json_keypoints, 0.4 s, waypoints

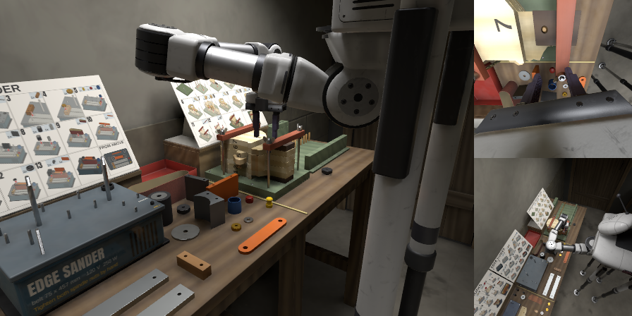R 573 -203 996, 1 0 -100, -97 -26 -1, 46. Base. Camera 19 550 1248, 63 -71 -33, -75 -66 -2
{"arm": {"points": [571.1, -203.7, 1116.1, 604.4, -194.6, 996.6, 540.6, -211.8, 995.7]}, "base": [0.0, 0.0, 0.000]}

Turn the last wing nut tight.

{"arm": {"points": [565.4, -193.5, 1116.1, 598.4, -184.3, 996.4, 534.1, -201.6, 995.9]}, "base": [0.0, -0.1, 0.000]}
